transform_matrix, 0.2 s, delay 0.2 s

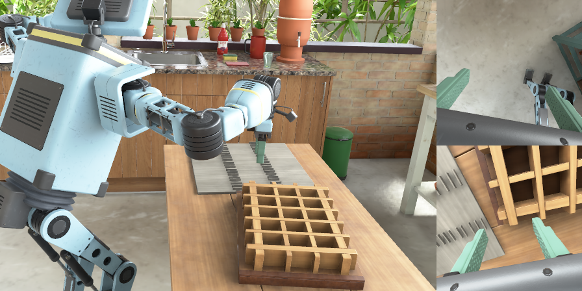R 292 -551 181, -1 1 -100, -78 -62 0, 66. L 409 437 241, 0 0 -100, 0 -100 0, 110. Base. Camera -777 -1239 706, 73 58 -37, 64 -77 5
right matrix: 0.622 -0.783 -0.006 0.292 -0.783 -0.622 0.011 -0.551 -0.012 -0.002 -1.000 0.181; gripper: 0.066
left matrix: 1.000 0.002 0.000 0.409 0.002 -1.000 0.000 0.437 0.000 0.000 -1.000 0.241; gripper: 0.110
base: 0.000 0.000 0.000

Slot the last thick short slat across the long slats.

done
